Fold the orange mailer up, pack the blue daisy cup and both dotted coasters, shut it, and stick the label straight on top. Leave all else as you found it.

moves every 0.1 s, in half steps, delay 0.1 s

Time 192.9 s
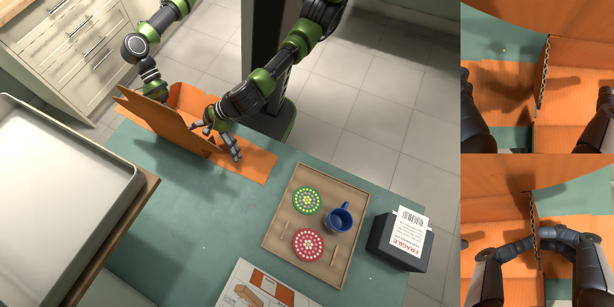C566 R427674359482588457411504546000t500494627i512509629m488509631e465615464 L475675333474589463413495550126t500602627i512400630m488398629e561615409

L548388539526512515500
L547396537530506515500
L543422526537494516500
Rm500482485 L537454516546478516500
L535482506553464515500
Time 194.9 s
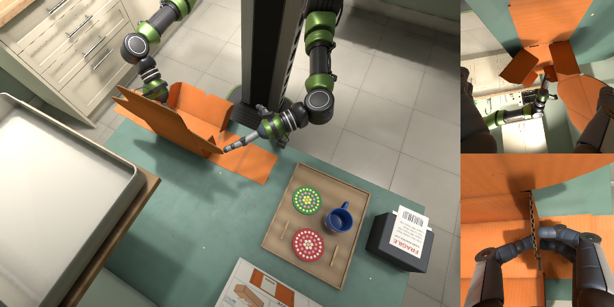C566 R427674359482588457411504546000t500494628i512509629m488508631e465615464 L501659340424558529451477416126t500603627i512399630m488398629e563614422

L422594531
L419586524501496498500
L419564506501488498500
L429538494503490499500
L446518491501502498500
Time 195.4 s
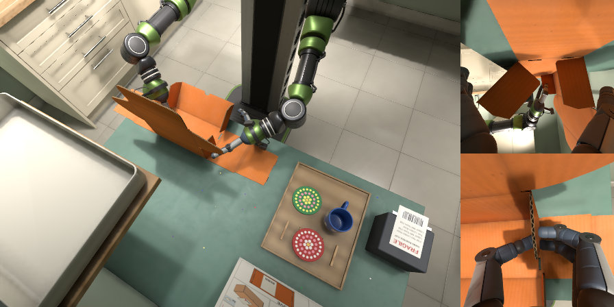C566 R427674359482588457411504546000t500494628i512508629m488508631e465615464 L486675344422556528456483412126t500603627i512399630m488398629e565615419

L464506496501516498500
Rt500513492i500486494m500481482 L477502506500524496500
L486500511500522496500
hold
hold
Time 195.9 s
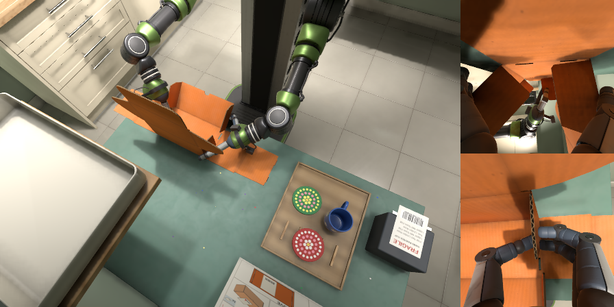C566 R427674359482588457411504546000t500494628i512508629m488508630e465615464 L478678344426557535449485416126t500603627i512399630m488398629e562615412

hold
hold
L496500503i500504502m500504502
L496500500i500513508m500513508
L495500497501504498500i500513508m500513508
L495498497i500512508m500497498
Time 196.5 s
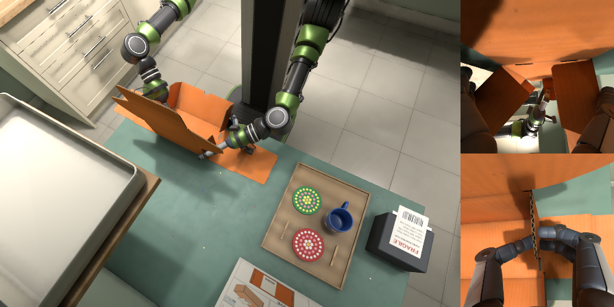C566 R427674359482588457411504546000t500494628i512508630m488508630e465615464 L478678344426557536448485416126t500603626i512405633m488403632e562615411

L496498496i500512508
L496498496501502498500i500511507
L496498496i500512506
L496498496503500499500i500512504
L498498495i500502500m500501500
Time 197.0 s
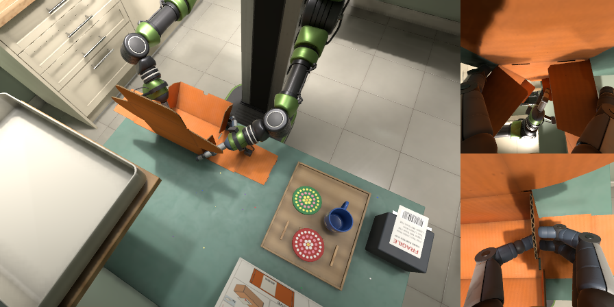C566 R427674359482588457411504546000t500494628i512508630m488508630e465615464 L477678343427557537446486417126t500603627i512422644m488401631e561615409

L496498494t500492507i500505502m500507505
L496498494501500498500t500482512i500516505m500514509
Rt500513493i500486493m500481481 L496496494t500475515i500525507m500520512
L496498496501500498500i500526507
L496498496501500498500t500470512i500536504m500521508
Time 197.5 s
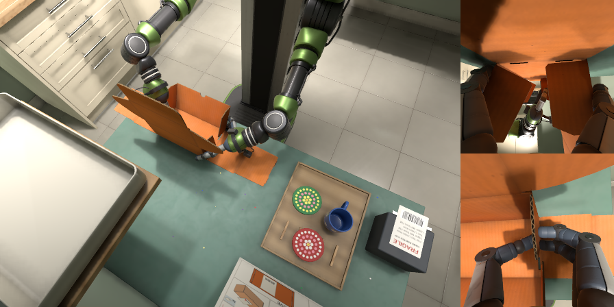C566 R427674359482589457411504546000t500494628i512508630m488508630e465615465 L477678342427557538446488417126t500593634i512427646m488412638e560615408

L495498497t500474510m500521507
L496498498t500473510i500536501m500521506
L497500501t500475509i500536501m500514504
L497500501500502500500t500465512i500548496m500523504
Lt500464512
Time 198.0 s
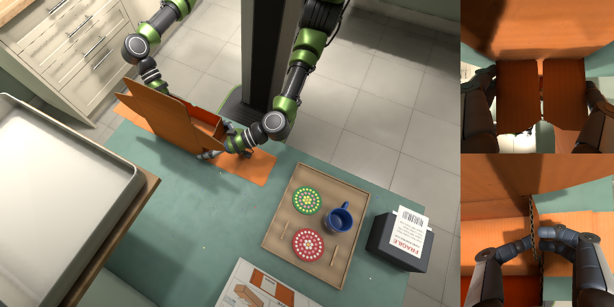C566 R427675359482589457411504546000t500493629i512508630m488507629e465615465 L476677340427557538447489416126t500582640i512433647m488435648e560615407

L498500504
Lt500465512
Rt500511493i500489495m500486489 Lt500464512i500549497m500523504
R504500502t500504498i500496498m500495496 Lt500463512m500524504
Rt500499500i500501500m500501500 Lt500463512i500549497
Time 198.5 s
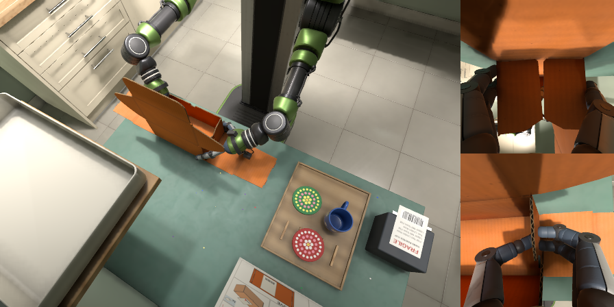C566 R427674359482589457411504546000t500493629i512508630m488508629e465615465 L476677340427557538448488415126t500584640i512435646m488437649e560615407

R504498502t500498500i500502500m500502500 Li500550496m500524503
R504494502t500496500i500503500m500503500 Lt500464511m500525503
R505484503t500495500i500503500m500503500 Lt500465511i500547496
R505470507t500487500i500511500m500512500
R508448511t500480500i500519499m500519499 Lt500466511
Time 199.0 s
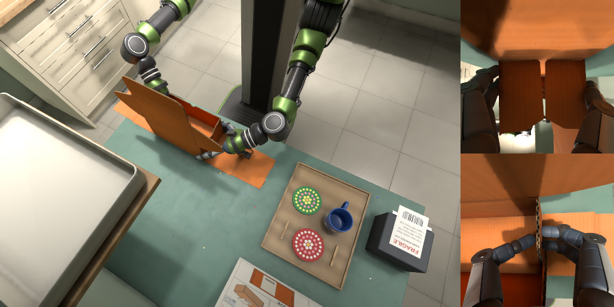C566 R427673359483589458411505546009t500488629i512514631m488513630e465615465 L476677340427557538447489416126t500584640i512437646m488439649e560615407

R509430518t500475508i500529508m500529509
R511418519t500480512i500522513m500522513
R511416514499500502500i500512511m500513511 L500500500i500548496
R515416483489502508500t500493506 L490500484
R520418445476504517500 L481500466
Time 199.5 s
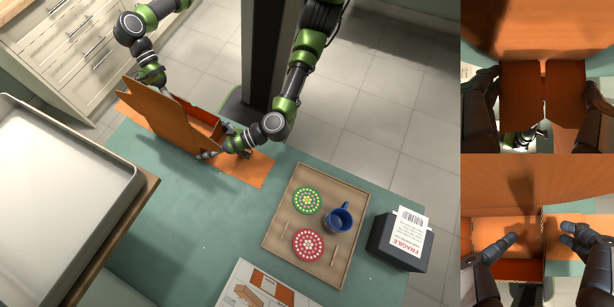C566 R429660362483589457411505546066t500460640i512543642m488542642e467615468 L476677341427557539447489416126t500584640i512437646m488439650e560615406

R525418419467504522500m500499501 L474500449
R527418409462504523500 L472500444i500549496m500524502
R527418406461504525500 L470500443498500499500
R525424410463504524500 L472498448t500466511i500543497m500521502
R508448412473502518500 L481496466t500461500i500510498m500515497
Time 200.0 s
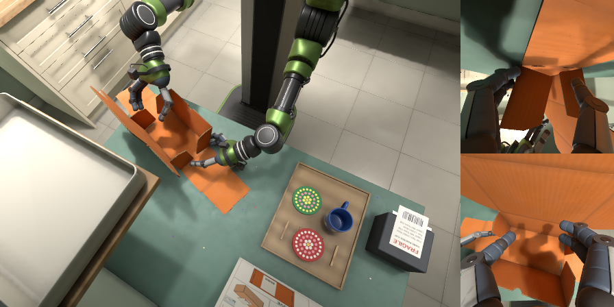C566 R434640344467572439412501548069t500457642i512542644m488542644e466615467 L470678330428557539446489416076t500559650i512475645m488457651e555614396

R486476415 Lt500468494i500495502m500511496
R477498430495500502500 L499498497t500505494i500472502m500490495
R483504458 Lt500524496i500468502m500479498
R492502485 Lt500524498
hold
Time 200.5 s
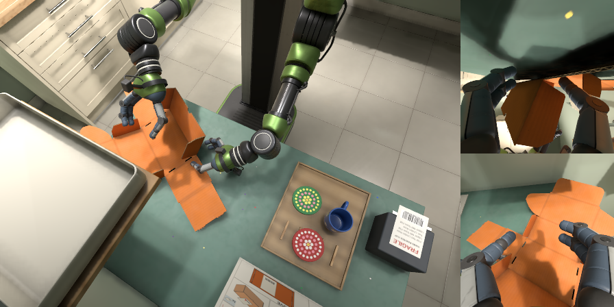C566 R431636329463565433413500549069t500457642i512542644m488542644e462615456 L468677326428557539446489416078t500549646i512454647m488454647e552613391

Lt500503500
R500500504501502498500t500504496i500496496m500497496 Lm500498499
R480514517509510491500t500512487i500488487m500488487
R454530533519520480500t500512488i500488488m500488488
R434542548528528471500t500511492i500490492m500490492
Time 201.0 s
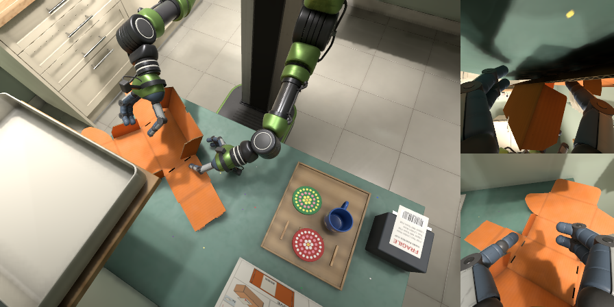C566 R430637330463567436414501551051t500465635i512533636m488533636e462615456 L468677327428557539446489416092t500555646i512446647m488447647e552613391

R429548554529530468500t500501500i500501500m500501500
R428548556529532468500t500507497i500495498m500495498
R428548556529532468500t500504499i500496499m500496499
R426548555531532469500t500508496i500494497m500494497
R426548555532532467500t500514493i500489496m500489496
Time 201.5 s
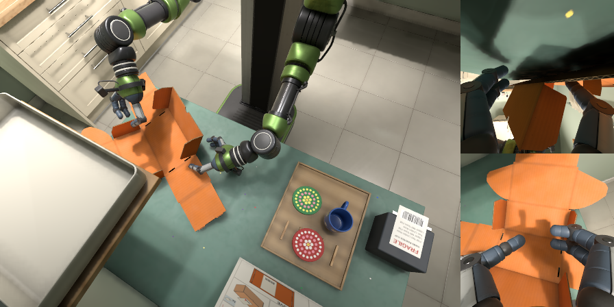C566 R415648342470587460429508570034t500474629i512526631m488526631e459614453 L468677326428557539446489416092t500555646i512446647m488446646e552613391

R426550555532532467500t500502499i500498499m500498499
R428550551531532469500t500496503i500501502m500501502
R441558533529522470500m500504502
R456566512524512470500m500502501
R473566496518504473500
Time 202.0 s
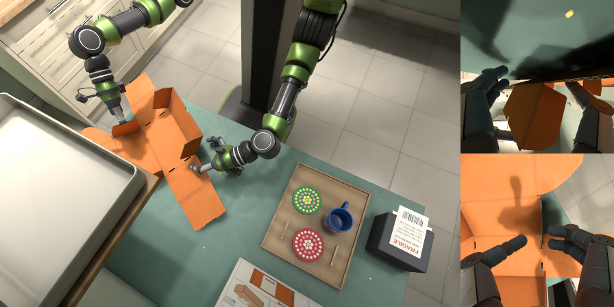C566 R400660352487598485447506584030t500476629i512523631m488523630e451613445 L468677327428557539446489416092t500555646i512446647m488446646e552613391

R484562492513502482500
R491552496507500490500
R498544499
R502528501
hold
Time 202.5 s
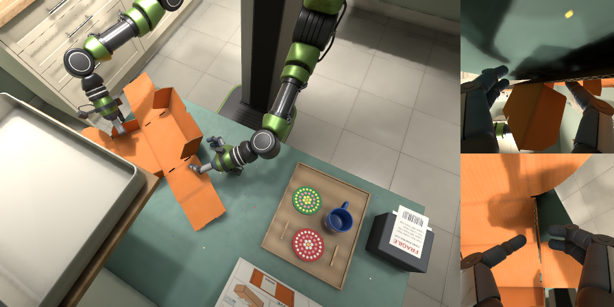C566 R397673351498600493448505585030t500476630i512523631m488523631e443609437 L468677326428557539446489416092t500555646i512446647m488446646e552613391

Lt500499500
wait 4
R500498500
hold
hold
R500500500
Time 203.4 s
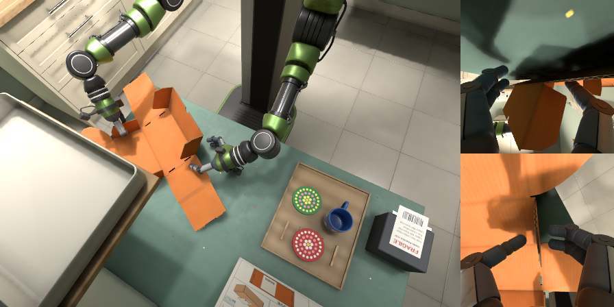C566 R397674351498600493448505585030t500476630i512523631m488523631e443609437 L468677327428557539446489416091t500555646i512446647m488446646e552613391

hold
hold
Rt500504500i500496500m500497500 L502476501t500503500i500497500m500496500
Rt500505500i500495500m500495500 L502456501t500512500i500488500m500488500
Rt500505500i500495500 L502438501t500520500i500480500m500481500
Rt500505500i500495500m500495500 L504438502t500525495i500476495m500476495
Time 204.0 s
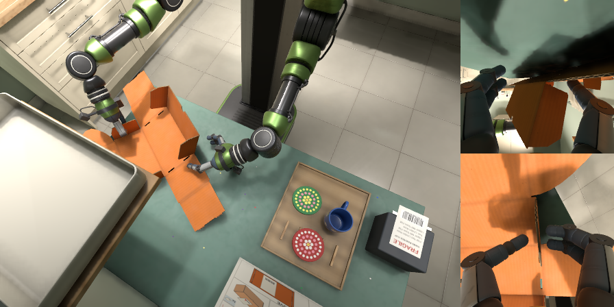C566 R397674351498600493448505585023t500479630i512520631m488520631e443609437 L468673326428558539446489416106t500562646i512439647m488439647e553613393

Rt500505500i500495500m500495500 L519450503499498502500t500525489i500475489m500475489
Rt500505500i500495500m500495500 L538462501496496503500t500526483i500473484m500473484
Rt500505500i500494500m500495500 L555476501496494503500t500521485i500478485m500478486
Rt500505500i500495500m500495500 L563478500496494503500
R504496496499496502500t500505500i500494500m500495500 L563480500498494504500m500494496
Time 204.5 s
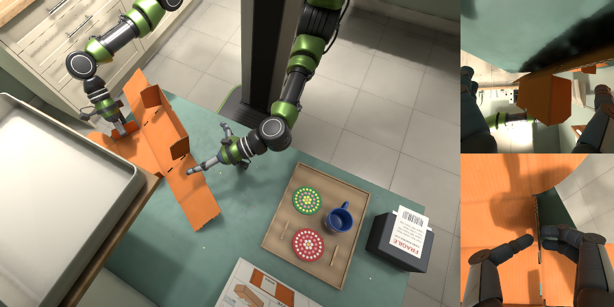C566 R397674351498600493448505585009t500487630i512512631m488513631e443609437 L474664326426557536449487415126t500600629i512401631m488401631e556614398

R508496488497490505500t500505500i500494500m500495500 L563480500497496505500i500497498
R512494479494484508500t500505500i500494499m500495500 L561482499496496504500
R515494474493482510500t500501500i500499499m500495500 L561482499496494504500
R517492470492478512500t500504497i500496497m500498499 L560482501496494503500
R520490468489476513500t500512491i500490493m500493495 L555482501496494503500
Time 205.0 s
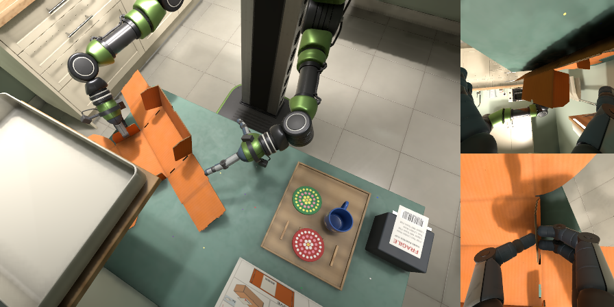C566 R399673347494599489441505580000t500491631i512509632m488507631e444609436 L488660325423556531453483413126t500602628i512398629m488398629e560615405

R522490464489474513500t500518485i500485490m500488491 L538488501
R525492463488474512500t500519484i500483489m500487490 L520494501
R526492461488472512500t500517486i500484490
R527492464486472511500t500516488
R527492464486472511500
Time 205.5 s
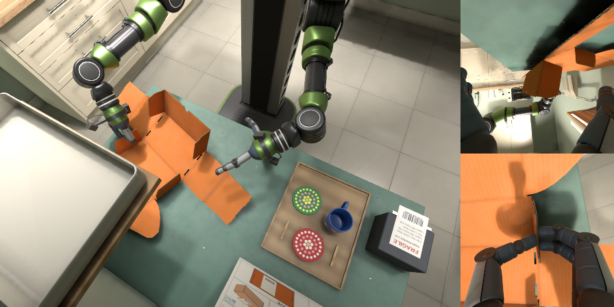C566 R403672340488597481427505569000t500494627i512507630m488507629e445609434 L494658325422556529455482413126t500602628i512398628m488398629e561615408

R527494469487474507500
R524496470491476504500
R521498470495478502500
R518498473499480502500
R513498478500484500500
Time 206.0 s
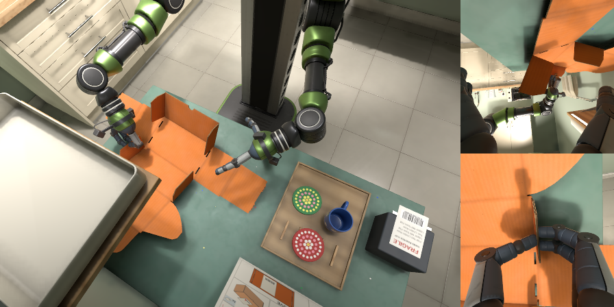C566 R408671331488595471415505552000t500494627i512507630m488507629e445607431 L494658325422556529455482413126t500602628i512398628m488398629e561615408

R509498487
hold
R503496499500498500500
hold
hold
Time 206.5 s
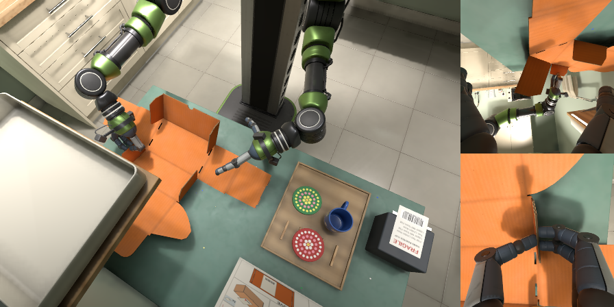C566 R410671329490595470412505547000t500494627i512507630m488507629e443606427 L494658325422556529455482413126t500602628i512398628m488398629e561615408

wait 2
L501498503
L503496504
hold
L503498504
hold
Rt500516489m500486491
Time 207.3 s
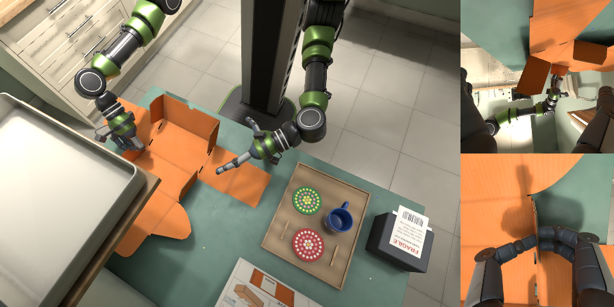C566 R410671328490595470412505547000t500494627i512507630m488507629e443606427 L494658325422556529455482413126t500602628i512398628m488398629e561615408

hold
R500502500503500499500t500508495i500491496m500492496
R500508496507500495500t500500499i500499500m500499500
R501512489513502493500t500499500i500501500m500501500
R500512487515502492500t500498499i500503499m500503499
R502516487515502492500t500497499i500504499m500504499
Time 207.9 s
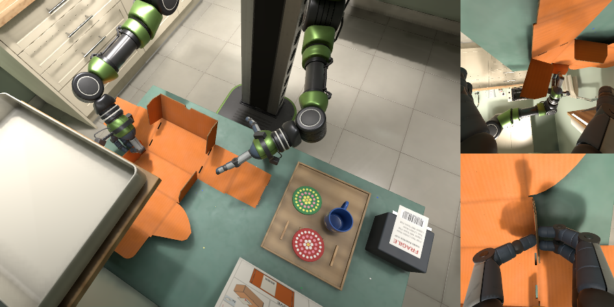C566 R410673327492596475412505547000t500491628i512509631m488508630e442604424 L494658325422556529455482413126t500602628i512398628m488398629e561615409

R500514487515500492500t500492500i500508499m500508500
R500512487515500492500t500490501i500509500m500509501
R500512487515500492500
R500510491512502495500
Rt500498501
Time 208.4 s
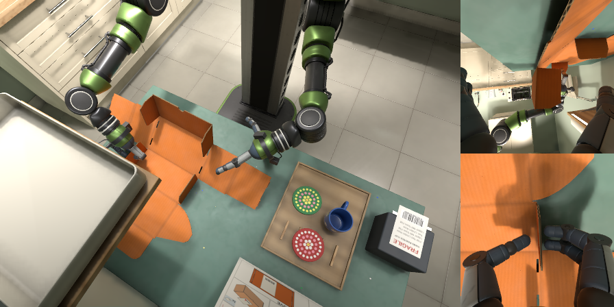C566 R410676324498599486413505548020t500481629i512518630m488518630e436597414 L494658325422556529455482413126t500602628i512398628m488398629e561615409

R500500500m500501500
hold
R501498503500500500500
hold
hold
R500498500t500505500i500495500m500495500
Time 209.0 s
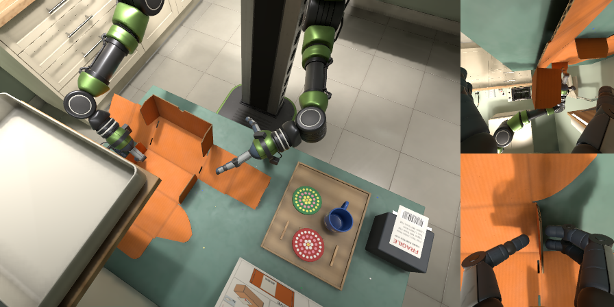C566 R410677324499599488413505549022t500480629i512519630m488519630e435594411 L494658325422556529455482413126t500602628i512398628m488398629e561615409

hold
Rt500505500i500495500m500495500
Rt500505500i500495500m500495500
Rt500505500i500495500m500495500
Rt500505500i500495500m500495500
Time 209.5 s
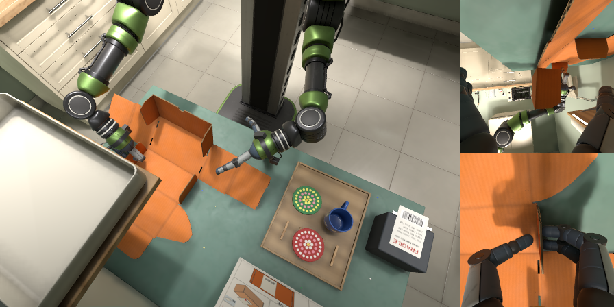C566 R410677324499599488413505549009t500487629i512513631m488513630e435594410 L494658325422556529455482413126t500602628i512398628m488398629e561615409

Rt500505500i500495500m500495500
Rt500505500i500495500m500495500
Rt500502500i500495500m500495500
Rt500506495i500495497m500495497
Rt500514489i500490493m500490493
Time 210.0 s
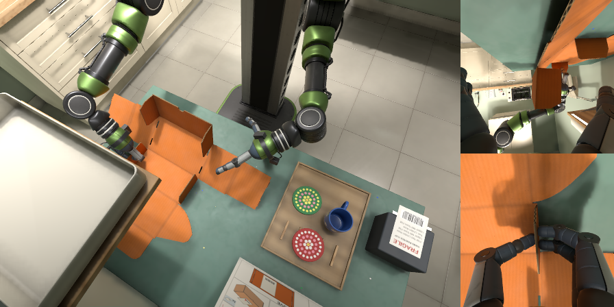C566 R410677324499599488413505549000t500491630i512508631m488507631e435594410 L494658325422556529455482413126t500602628i512398628m488398629e561615409

R501498503t500519483i500486489m500486489
R504496502t500517486i500487491m500487491
R505494503495502502500t500517487i500486491m500486491
R506492505488502505500i500486492
R505490512479502512500
